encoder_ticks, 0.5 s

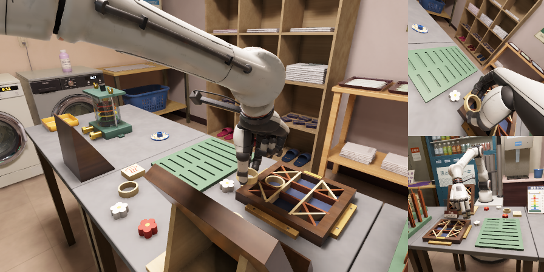R joints 11 15 96 16 49 -60, 685 -25 86, -4 3 -100, 94 34 -3, 47, tips 21 32 176, 34 101 178, 9 101 178, -14 61 79, -31 60 72. Torso joints 303. Base. Camera 237 -324 416, 64 65 -40, 71 -71 -2
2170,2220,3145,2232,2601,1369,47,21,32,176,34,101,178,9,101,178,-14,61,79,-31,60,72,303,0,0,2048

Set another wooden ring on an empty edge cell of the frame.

2192,2406,2878,2097,2635,1593,33,22,41,175,33,97,177,9,97,177,-14,62,79,-31,60,72,303,0,0,2048
